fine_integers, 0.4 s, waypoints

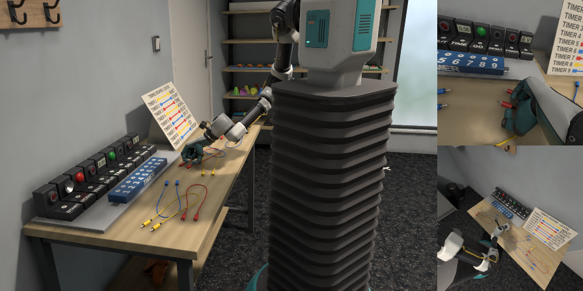R 277 -457 736, 40 13 -91, 31 -95 0, 11, tips 17 28 106, 17 66 108, 6 43 74, -10 40 66, -22 39 60. Base. Camera 957 726 1307, -54 -77 -34, -81 58 -3
27727,-45731,73609,-29656,-4735,-6500,1099,1736,2846,10648,1732,6569,10815,606,4321,7441,-1001,4027,6617,-2160,3914,5958,0,0,0

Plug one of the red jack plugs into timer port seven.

28007,-45647,71529,-29660,-4722,-6512,1133,1698,2793,10604,1708,6576,10816,600,4320,7449,-1008,4031,6634,-2139,3920,5951,-7,7,3
